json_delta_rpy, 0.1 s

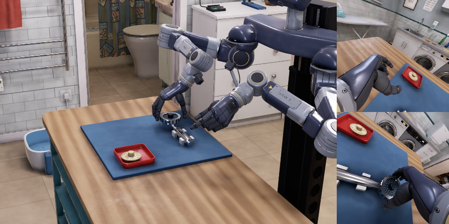R 456 -188 55, -1 0 -100, 87 -49 -1, 89, tips 15 -5 125, 21 98 125, 4 99 125, -13 99 122, -28 99 105. L 551 67 148, 54 -62 -57, -76 -65 -1, 41, tips 15 -8 124, 16 -86 125, 7 -44 74, -10 -40 66, -21 -39 60. Base. Camera 1536 1210 817, -56 -73 -39, -80 61 1

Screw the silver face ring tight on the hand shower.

{"right": {"position": {"x": 0.1, "y": -0.4, "z": -0.3}, "rotation": {"roll": 0.0, "pitch": 0.1, "yaw": 10.6}}}
